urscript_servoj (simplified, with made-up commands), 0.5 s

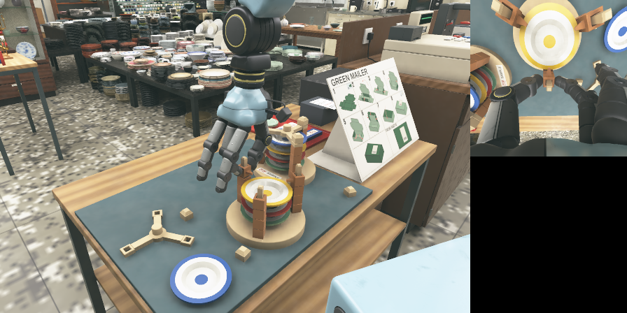R joints 3 37 17 116 -14 30 -92, 628 119 134, -2 5 -100, -41 91 5, 20, tips 0 -23 175, 30 95 177, 0 21 178, -30 95 176. Torso joints 536. Camera 54 342 480, 83 -29 -47, -33 -94 0
servoj([0.0547, 0.6420, 0.2905, 2.0245, -0.2413, 0.5207, -1.6010])
rq_move(222)
set_thumb([0.000, -0.023, 0.175])
set_index([0.030, 0.095, 0.177])
set_middle([0.000, 0.021, 0.178])
set_ring([-0.030, 0.095, 0.176])
set_torso([0.536])

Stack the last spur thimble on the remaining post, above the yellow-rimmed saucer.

servoj([0.0519, 0.6486, 0.2872, 2.0252, -0.2455, 0.5112, -1.5980])
rq_move(200)
set_thumb([0.000, -0.029, 0.175])
set_index([0.030, 0.115, 0.165])
set_middle([0.000, 0.026, 0.178])
set_ring([-0.030, 0.115, 0.165])
